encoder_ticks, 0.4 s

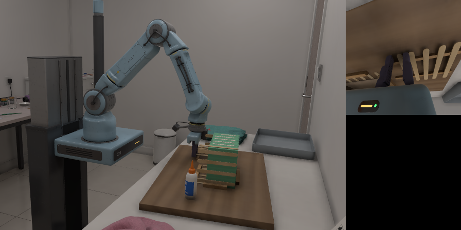R joints -6 38 -13 115 6 35 -31, 519 -31 39, -1 0 -100, -8 100 0, 22. Torso joints 535. Base. Camera 823 -1197 451, -32 92 -22, 94 34 4
1982,2476,1903,3353,2121,2441,1694,22,535,0,0,2048

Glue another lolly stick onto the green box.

1982,2475,1903,3355,2123,2433,1696,0,535,0,0,2048
